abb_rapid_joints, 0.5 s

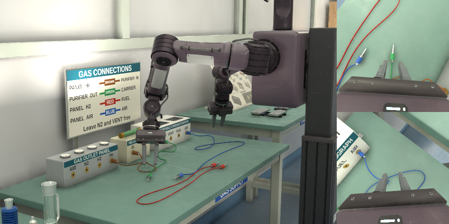R joints 90 58 -110 112 -77 -32 12, 467 -319 838, 29 -31 -91, -72 -69 0, 31. L joints 98 25 -132 85 -77 8 83, 462 282 799, -19 38 -91, 90 45 0, 31. Torso joints 700. Base. Camera -529 1766 1307, 51 -84 -17, -85 -52 0
T_ROB_R: MoveAbsJ [90.3,57.6,-109.9,112.5,-76.6,-32.0,11.8], vmax, fine, tool0;
T_ROB_R: g_MoveTo 31.4;
T_ROB_L: MoveAbsJ [98.1,25.2,-132.2,85.0,-77.0,8.0,83.0], vmax, fine, tool0;
T_ROB_L: g_MoveTo 31.4;
Set_torso [700.4];
Set_base [0.0,0.0,0.0];

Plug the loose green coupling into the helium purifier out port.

T_ROB_R: MoveAbsJ [90.3,57.6,-109.9,112.5,-76.7,-32.0,11.9], vmax, fine, tool0;
T_ROB_L: MoveAbsJ [96.9,26.1,-132.7,84.4,-76.2,7.4,82.9], vmax, fine, tool0;
Set_base [0.1,-0.1,0.0];
